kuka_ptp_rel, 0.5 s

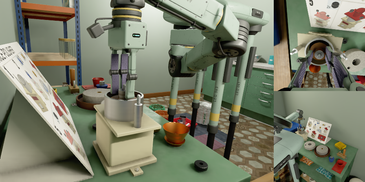R joints -67 110 76 78 73 107 -11, 726 235 1026, 0 0 -100, -9 -100 0, 38. Torso joints 608. Base. Camera 965 590 1135, -60 -76 -26, -79 61 5

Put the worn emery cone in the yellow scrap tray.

GRIP(16.2)
